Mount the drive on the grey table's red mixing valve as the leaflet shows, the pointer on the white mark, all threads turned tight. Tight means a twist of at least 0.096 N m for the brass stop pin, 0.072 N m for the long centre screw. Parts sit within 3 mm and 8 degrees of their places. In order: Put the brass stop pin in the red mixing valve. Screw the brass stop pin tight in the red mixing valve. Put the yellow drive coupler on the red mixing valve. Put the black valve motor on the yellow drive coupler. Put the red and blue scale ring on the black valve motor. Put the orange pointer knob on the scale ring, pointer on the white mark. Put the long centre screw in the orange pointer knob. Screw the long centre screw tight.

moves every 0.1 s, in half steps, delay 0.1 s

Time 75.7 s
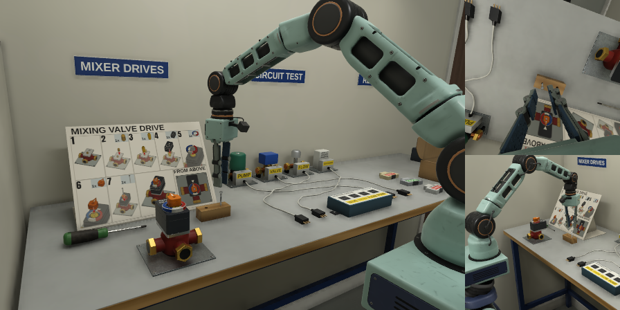C514 R492571470499600499456499410028e552470414

hold
hold
hold
R500516500
R500532500500502500500
R500534500
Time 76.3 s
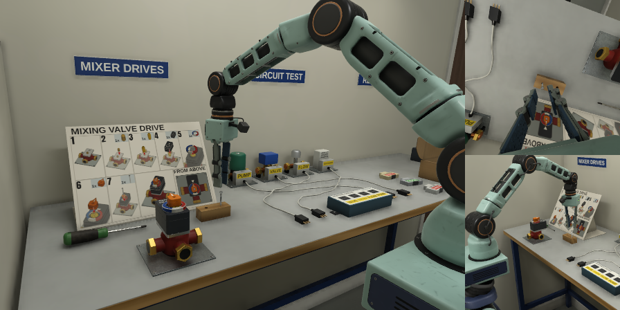C514 R491572470499600499456499410028e552470415

R502526499
R502514499
R500504500
hold
R500500500500500500472
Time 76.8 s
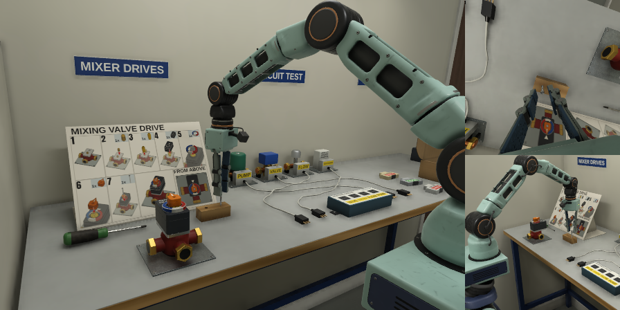C514 R492578470499600499455499411028e551472416

hold
R500500500
hold
hold
hold
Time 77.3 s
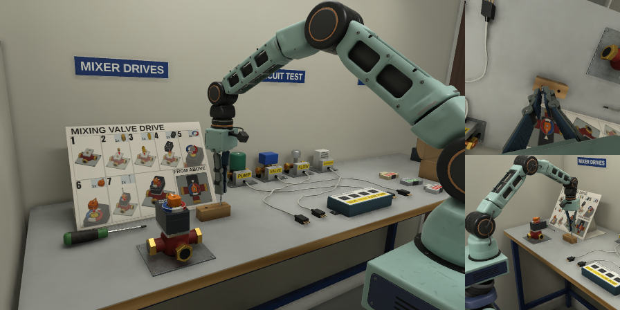C514 R492578470499600499455499411008e551472416

hold
hold
R500486500
R500470500
R500456500
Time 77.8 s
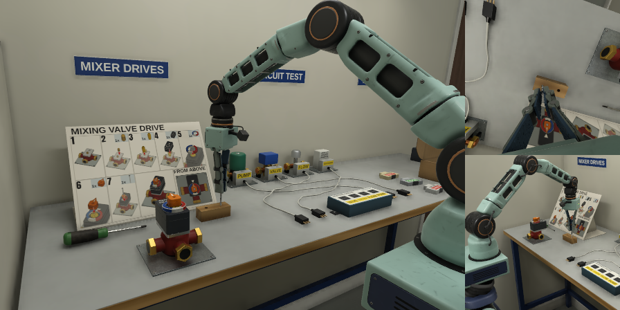C514 R491576470499600499455499411007e551472415

R499450498500496500500
R492436484500476500500
R487426468500454500500
R480426453500436500500
R476436447499424498500
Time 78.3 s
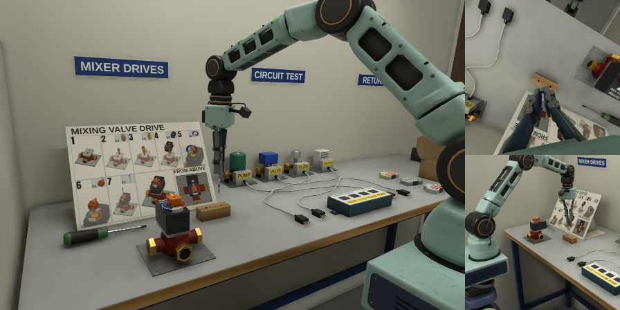C514 R490559465498600500479499402007e554466411

R474446443499418498500
R472454440500414500500
R474460439500414500500
R474466439499414498500
R472470440499412498500
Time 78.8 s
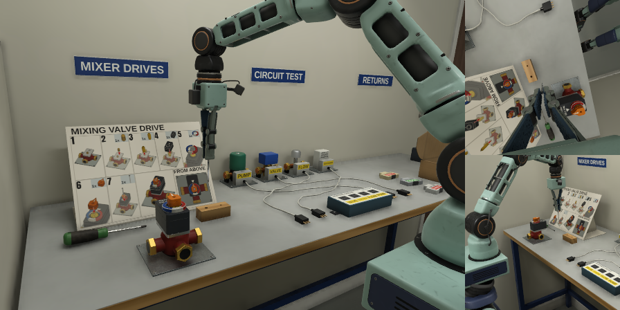C514 R483545449499600500555500416007e558460405

R473476441498412501500
R475480440498414501500
R474480439500412500500
R472484440500414500500
R472490440499412498500
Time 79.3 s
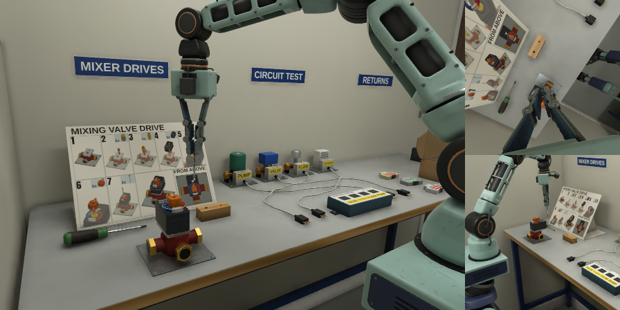C514 R476539432499600500599501485007e558457402

R473496441499414498500
R474498443498418501500
R477504448498426501500
R484512458498438501500
R488518472498460501500
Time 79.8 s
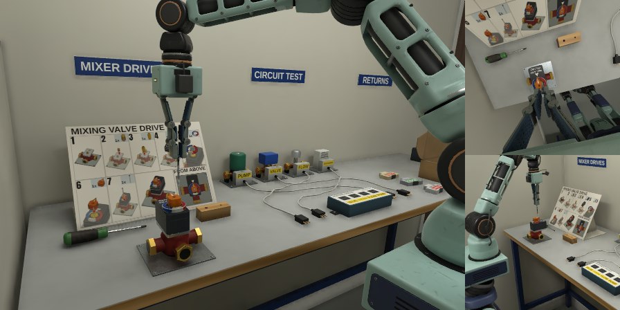C514 R469538417499600499582501557007e556458401

R493518485500478500500
R497512492500490500500
hold
hold
hold
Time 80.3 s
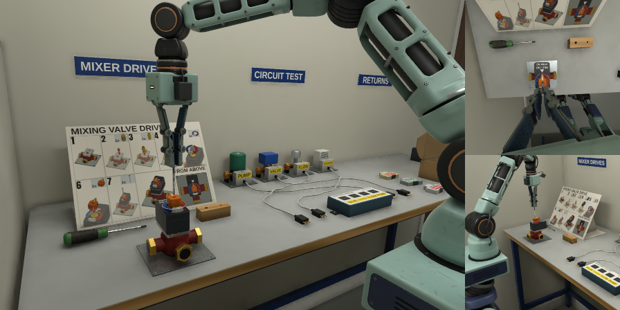C514 R468541414499600499572501569007e555459402

hold
R498504501
R498510501
R500528500
R502546499
R500554500
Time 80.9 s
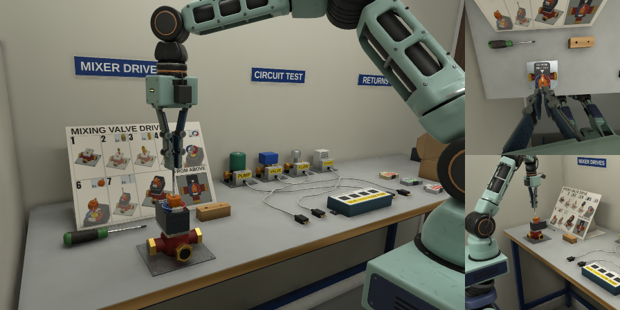C514 R468544414499600499572501569007e554460402

R498552501
R500544500
R502532499
R500516500
hold
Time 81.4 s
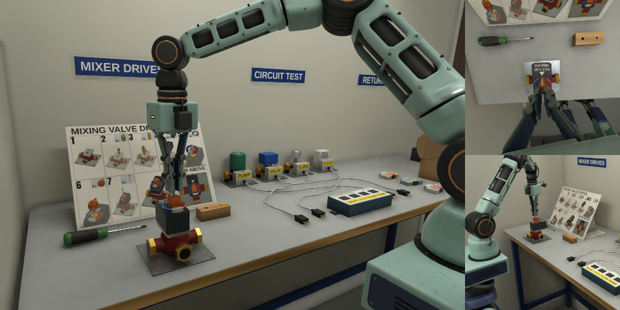C514 R468557414500600499572501569007e552463405

hold
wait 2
R500502500
R500504500
R502508499
R502510499
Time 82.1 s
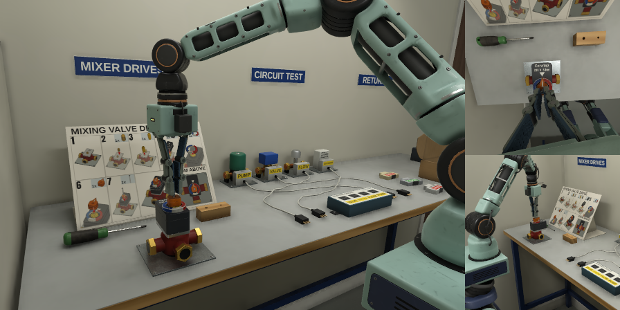C514 R468558414499600499572501569007e552463405

R501510502
R498508501
hold
R500500500
hold
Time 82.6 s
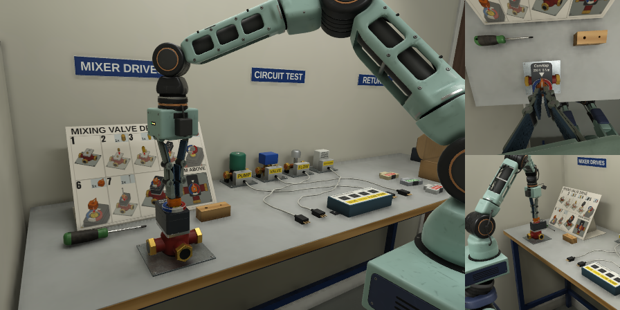C514 R468560414499600499572501569007e552463405

hold
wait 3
R500500500500522500500
R500502500500550500500
R500502500500578500500
R500502500500598500500
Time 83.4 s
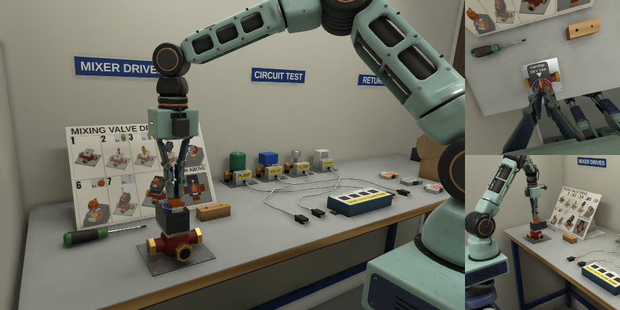C514 R468560414499600499588501548007e552463404

R498502501500606500500
R498502501500608500500
R498502501500608500500
R498502501500608500500
R498502501500610500500
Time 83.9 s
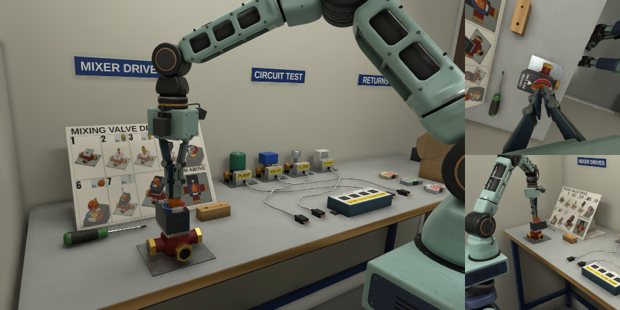C514 R468560414499600499587500451007e549460397

R498502501500610500500
R500502500500608500500
R500502500500610500500
R500502500500610500500
R500502500500608500500
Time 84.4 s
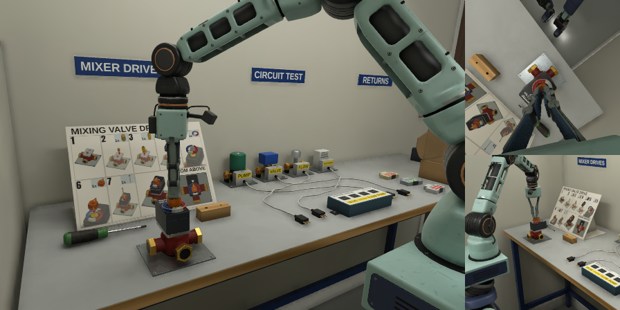C514 R468560414499600499502499400007e547459391

R500502500500608500500
R500502500500610500500
R500502500500608500500
R500502500500608500500
R500502500500610500500
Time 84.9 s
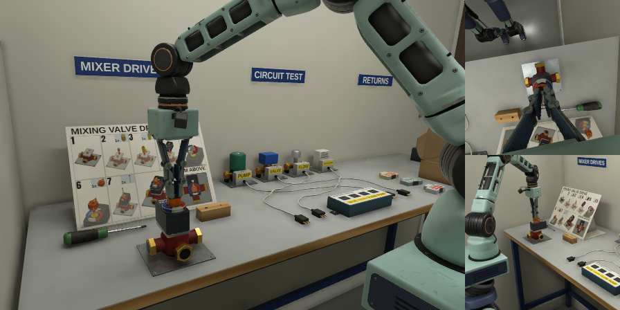C514 R468560414499600499415499447007e545459384

R500502500500610500500
R500502500500608500500
R500502500500608500500
R500502500500610500500
R500502500500610500500
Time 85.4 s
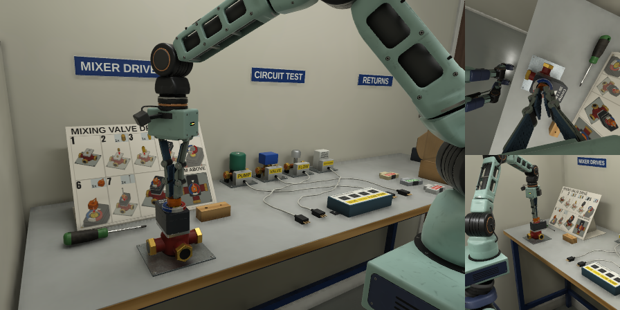C514 R468560414500600499412500547007e542459378

R500502500500608500500
R500502500500604500500
R500502500500588500500
R500500500500558500510
R500500500502508499506
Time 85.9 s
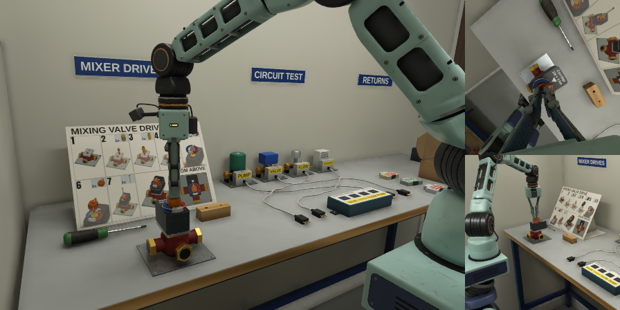C514 R468561414499600499483501599007e539460373

R498500501500460500500
R498500501500420500500
R498500501500396500500
R500500500500386500500
R500500500500384500500
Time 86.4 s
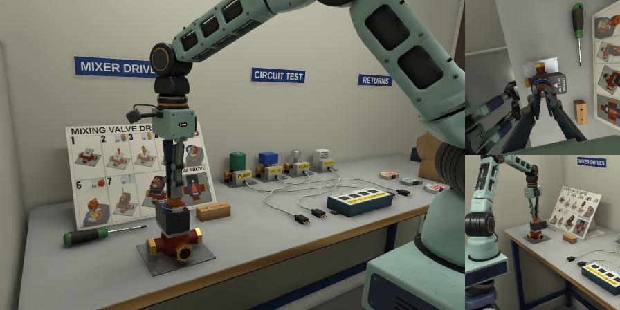C514 R468560414500600499431501572013e540460375

R500500500500386500500
R500500500500386500500
R500500500498384501500
R500500500498384501500
R500500500500384500500
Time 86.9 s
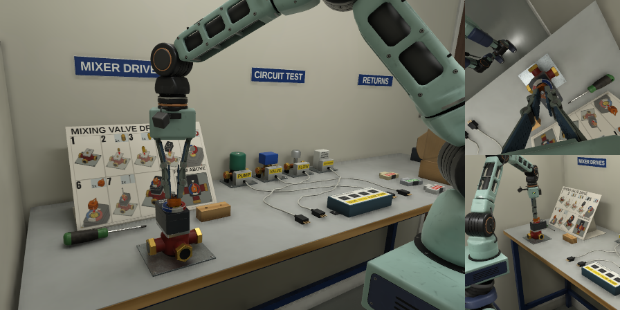C514 R468560414499600499404499471013e544459382

R500500500500384500500
R500500500500384500500
R500500500500386500500
R500500500499386498500
R500500500500386500500
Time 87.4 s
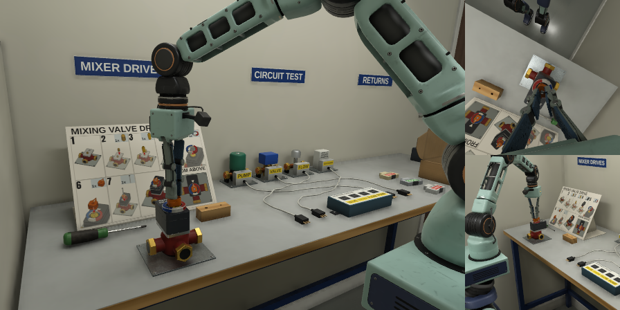C514 R468560414499600499483499401013e547459389

R500502500500384500500
R500500500500384500500
R500500500500386500500
R500500500500386500500
R500500500500386500500e506506517
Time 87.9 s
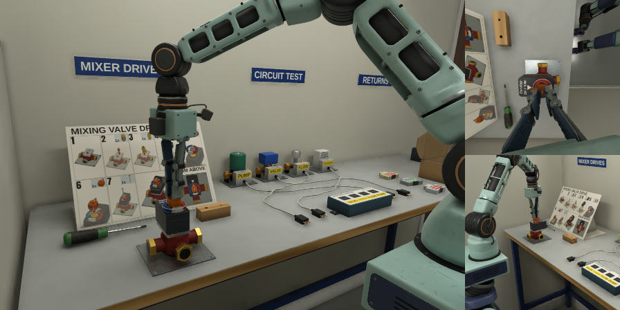C514 R468560414499600499580500440013e549460396

R500500500500384500500
R500500500500384500500
R500500500500384500500
R500500500500384500500
R500500500500390500500
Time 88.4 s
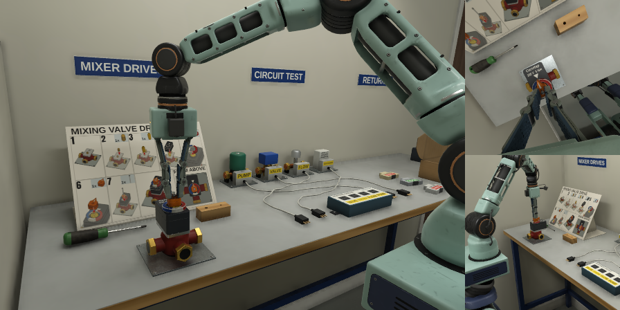C514 R468560414499600499590501544013e551462402

R500502500500408500500
R500500500500434500500
R500504500500466500500
R500506500
hold
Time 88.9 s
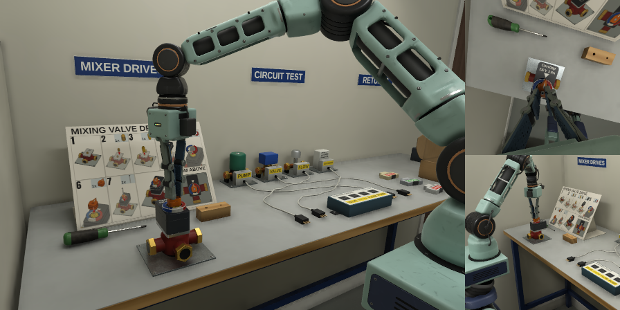C514 R468560414499600499546501589014e552464407

hold
R500506500
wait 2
R500502500
R500498500500504500493
R500498500500524500493
R500498500500550500486
R500500500500580500500
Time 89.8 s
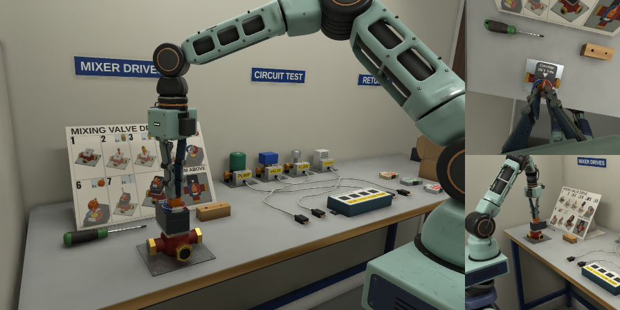C514 R468560414499600499557501582014e552464407

R500500500500604500500
R500500500500614500500
R500498500500614500500
R500498500500616500500
R500498500500614500500
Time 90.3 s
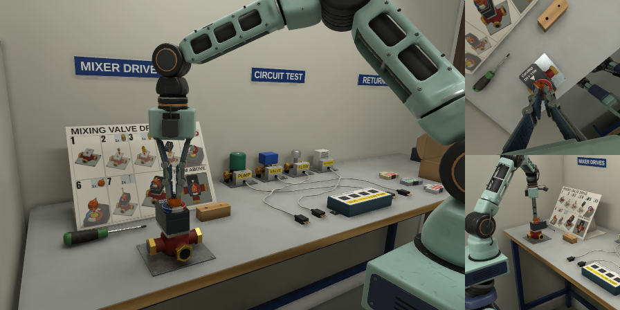C514 R468560414499600499600501496008e550461400

R500498500500616500500
R499498498502616499500
R499500498502616499500
R500500500500616500500
R500500500500614500500
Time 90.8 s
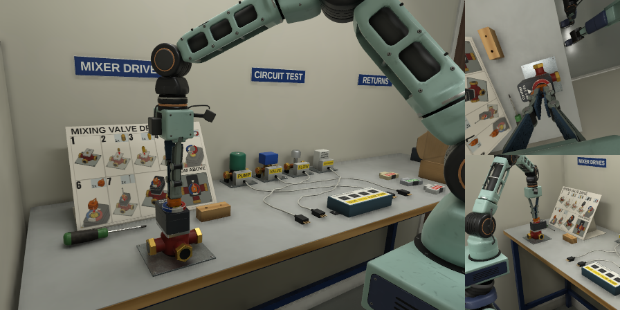C514 R468560414500600499542499409007e548460393

R500500500500616500500
R500500500500616500500
R498500501500616500500
R498500501500614500500
R498500501502614499500
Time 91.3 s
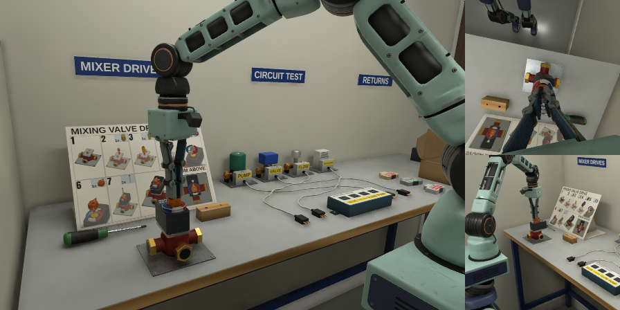C514 R468560414500600498438498421007e545459387

R500500500502616499500
R500500500503616501500
R500500500502618499500
R500498500500616500500
R500498500500614500500
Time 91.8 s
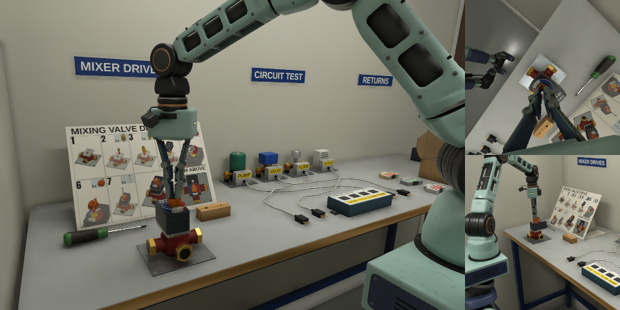C514 R468561414500600499402500520007e543459380

R500498500500616500500
R500498500502618499500
R500498500502612499500
R500498500500590500500
R500498500500560500510
